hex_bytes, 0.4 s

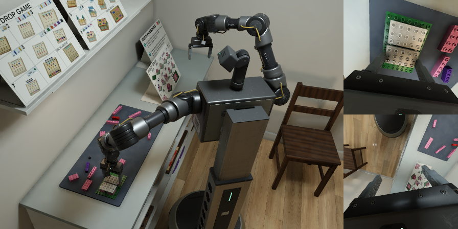R 225 968 1648, 0 100 0, -97 0 -22, 110. L -232 1413 1082, 0 100 0, -95 0 31, 79. Base. Camera 2266, 4 66 75, 100 -6 0

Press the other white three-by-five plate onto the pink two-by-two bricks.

80080080080080080000080E7F98238008008005F4800800800
